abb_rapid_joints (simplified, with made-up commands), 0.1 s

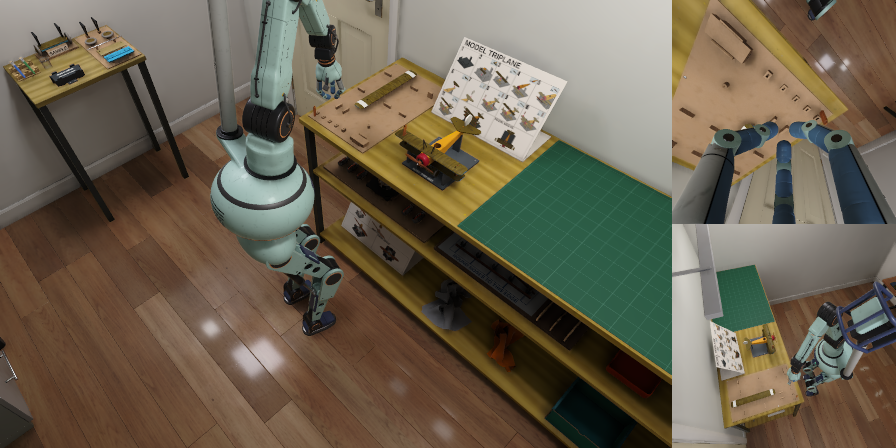R joints -34 9 133 -12 22 -70, 304 213 949, 14 9 -99, -42 91 3, 16, tips 0 -16 147, 14 8 147, -13 8 146. Torso joints 277. Base. Camera -410 -1110 2016, 30 57 -77, 86 -51 -4
MoveAbsJ [-34.1,9.3,133.2,-12.0,21.7,-70.2], v10, fine, tool0;
g_MoveTo 15.7;
Set_thumb [0.0,-16.5,146.9];
Set_index [13.7,7.8,146.7];
Set_middle [-13.3,7.6,146.5];
Set_torso [277.3];
Set_base [0.0,0.0,0.0];

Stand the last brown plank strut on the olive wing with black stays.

MoveAbsJ [-40.3,15.2,128.4,-10.2,24.8,-68.2], v300, fine, tool0;
g_MoveTo 15.9;
Set_thumb [0.0,-15.7,146.9];
Set_index [13.3,7.1,146.9];
Set_middle [-13.4,7.6,146.4];
